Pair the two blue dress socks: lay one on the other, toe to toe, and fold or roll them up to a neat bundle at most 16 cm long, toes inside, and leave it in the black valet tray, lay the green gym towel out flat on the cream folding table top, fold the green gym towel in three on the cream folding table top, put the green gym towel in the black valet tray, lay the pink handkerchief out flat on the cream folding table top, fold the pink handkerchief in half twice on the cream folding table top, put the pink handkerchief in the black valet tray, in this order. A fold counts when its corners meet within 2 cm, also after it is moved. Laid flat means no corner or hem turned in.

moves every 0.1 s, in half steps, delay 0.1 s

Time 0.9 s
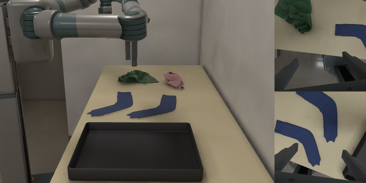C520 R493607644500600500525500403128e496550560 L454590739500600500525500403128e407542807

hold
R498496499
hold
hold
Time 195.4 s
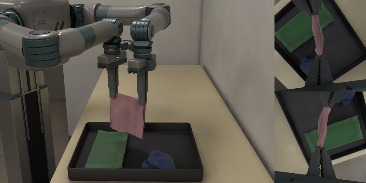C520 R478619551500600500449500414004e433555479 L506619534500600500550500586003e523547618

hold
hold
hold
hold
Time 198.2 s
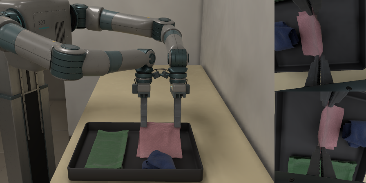C520 R508649546499599484499484401004e448570497 L540649545500599483500517599003e530567640

R498564557487500500500 L498564557487502500500
R497560549487500500500 L498558551490500501500
R497548540489500499500 L497550540492500500500e498530544
R499540532 L499540532492500500500
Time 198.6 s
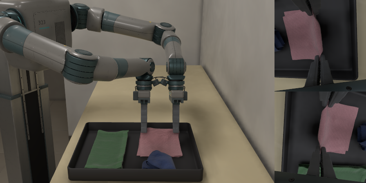C520 R508662557499597475499475403004e456578511 L540662557500597475500525597003e531576657

R498528521496500499500 L498528521
R498518513 L498518515
hold
hold
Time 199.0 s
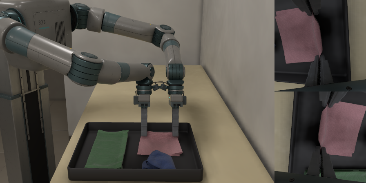C520 R508667561499596473499473404004e457580515 L541667560500596472500528596003e531578661

hold
R496498501 L498498501
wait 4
L498496499
hold
hold
R497498497500500500518 L496498499500500500518
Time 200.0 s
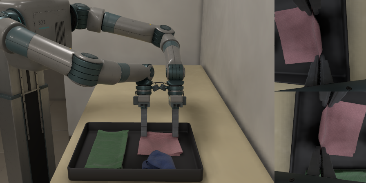C520 R508667561500596473499473404004e457580515 L541667561500596472500528596003e531578661

hold
hold
hold
R496496501
hold
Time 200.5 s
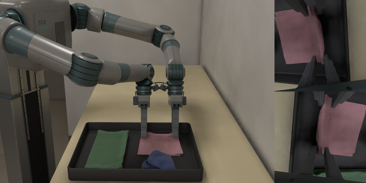C520 R508667561499596473499473404022e457580515 L540667561500596472500528596021e531578661

R497496505506500500500 L497496503506500500500
R498496509515500500500 L498496509515500500500
R498492515523500500500 L498490515523500500500
R497484518529500500500 L497482520531500499500
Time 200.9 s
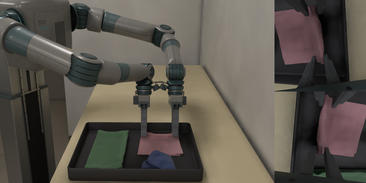C520 R508666562499598479499479402022e456581512 L540667562500598479500521598021e531576657

R497468518531500499500 L499466519533500499500
R498448513529500500500 L498446513531500499500
R499426504522500498500 L497428505523500500500
R500408492515500500500 L496408493515500500500e502446458
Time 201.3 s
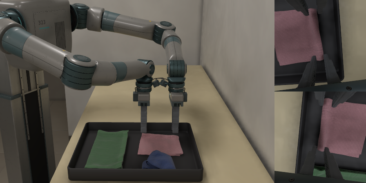C520 R508661565499600494499494400022e453580507 L541661564500600494500506600021e532572651

R497394482508500500500 L496394480508500500500e502438464
R497384470 L497382470e500434458
R496384464502500499500 L496382466
R496390464 L496390464
